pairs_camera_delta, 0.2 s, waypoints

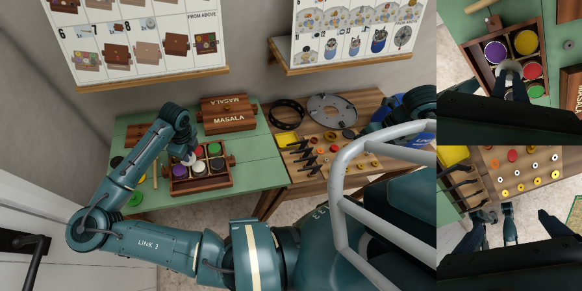R 462 19 606, 3 54 84, 100 -6 1, 110. L -106 37 673, 3 54 84, 35 -80 49, 14. Base. Camera 686, -3 -54 -84

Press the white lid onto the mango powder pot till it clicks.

R: position x=+0 y=+0 z=+1 | L: position x=+34 y=+19 z=+3 rotation rx=-0.8 ry=+0.1 rz=-0.1 grip=-7 | base forward=+0 left=+0 turn_left=+0.0
